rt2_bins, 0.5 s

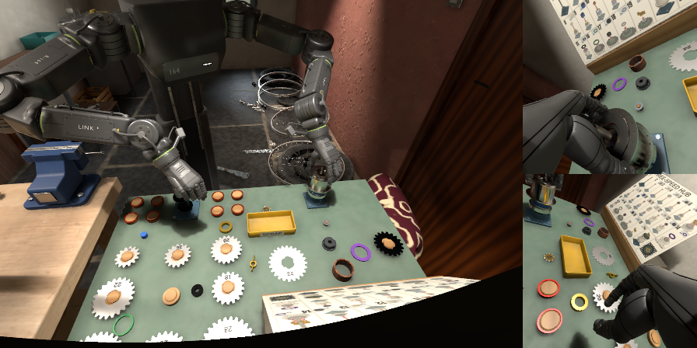R 470 -184 931, -3 12 -99, 97 26 1, 10, tips 13 23 105, 13 55 105, 5 37 62, -9 34 55, -18 33 50. L 603 155 915, -1 -3 -100, -100 0 1, 64, tips 12 -1 105, 17 -82 106, 4 -73 106, -11 -75 102, -23 -75 92. Base. Camera 934 -315 1404, -60 45 -66, 60 80 0

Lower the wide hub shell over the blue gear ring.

0 128 128 128 128 128 128 222 128 128 128 128 128 128 128 128 128 128 128 128 128 128 128 128 128 115 128 128 128 102 128 128 128 128 128 128 128 128 128 128 128 128 128 128 128 128 128 128
